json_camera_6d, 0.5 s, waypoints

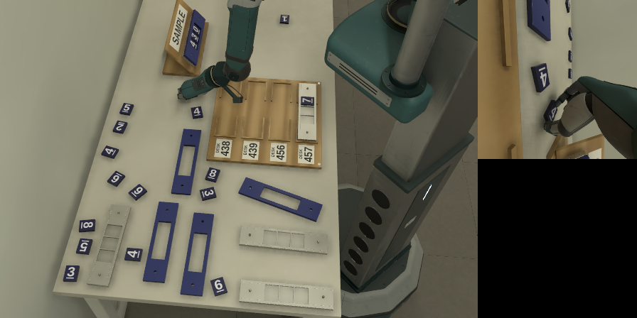R -155 -208 1616, -24 -1 97, -93 30 -23, 22, tips 14 20 124, 15 71 125, 7 43 71. Base. Camera 1989, 0 -58 -81
{"arm": {"position": [-0.155, -0.208, 1.616], "rotation": [0.288, 0.954, 0.080, -0.927, 0.299, -0.228], "gripper": 0.022, "thumb": [0.014, 0.020, 0.124], "index": [0.015, 0.071, 0.125], "middle": [0.007, 0.043, 0.071]}, "base": [0.000, 0.000, 0.000]}

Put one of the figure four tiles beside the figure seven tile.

{"arm": {"position": [-0.156, -0.210, 1.618], "rotation": [-0.129, 0.889, -0.440, -0.992, -0.109, 0.071], "gripper": 0.007, "thumb": [0.016, 0.027, 0.124], "index": [0.016, 0.063, 0.124], "middle": [0.007, 0.043, 0.066]}, "base": [0.000, 0.000, 0.000]}
